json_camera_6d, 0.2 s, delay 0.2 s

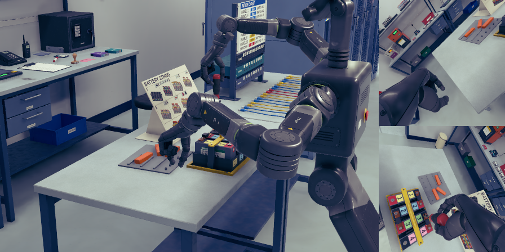R 108 -182 2090, 30 89 34, -94 33 -3, 26, tips 15 27 124, 23 68 125, 6 68 125, -10 40 63, -21 39 56. L -39 106 1563, 0 95 31, 81 18 -55, 6, tips 16 -32 124, 16 -62 126, 6 -43 74, -10 -40 66, -22 -39 59. Base. Camera 792, 0 -95 -31
{"right": {"position": [0.108, -0.182, 2.090], "rotation": [0.144, 0.312, -0.939, -0.942, 0.333, -0.034], "gripper": 0.026, "thumb": [0.015, 0.027, 0.124], "index": [0.023, 0.068, 0.125], "middle": [0.006, 0.068, 0.125], "ring": [-0.010, 0.040, 0.063], "little": [-0.021, 0.039, 0.056]}, "left": {"position": [-0.039, 0.106, 1.563], "rotation": [0.583, -0.256, 0.771, 0.812, 0.184, -0.554], "gripper": 0.006, "thumb": [0.016, -0.032, 0.124], "index": [0.016, -0.062, 0.126], "middle": [0.006, -0.043, 0.074], "ring": [-0.010, -0.040, 0.066], "little": [-0.022, -0.039, 0.059]}, "base": [0.000, 0.000, 0.000]}

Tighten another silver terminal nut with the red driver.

{"right": {"position": [0.108, -0.182, 2.092], "rotation": [-0.688, 0.225, -0.690, -0.692, 0.083, 0.717], "gripper": 0.011, "thumb": [0.017, 0.038, 0.121], "index": [0.022, 0.061, 0.124], "middle": [0.006, 0.060, 0.123], "ring": [-0.010, 0.040, 0.059], "little": [-0.021, 0.039, 0.054]}, "left": {"position": [-0.039, 0.107, 1.563], "rotation": [0.583, -0.256, 0.771, 0.812, 0.184, -0.554], "gripper": 0.006, "thumb": [0.015, -0.032, 0.124], "index": [0.016, -0.062, 0.126], "middle": [0.006, -0.043, 0.074], "ring": [-0.010, -0.040, 0.066], "little": [-0.021, -0.039, 0.059]}, "base": [0.000, 0.000, 0.000]}
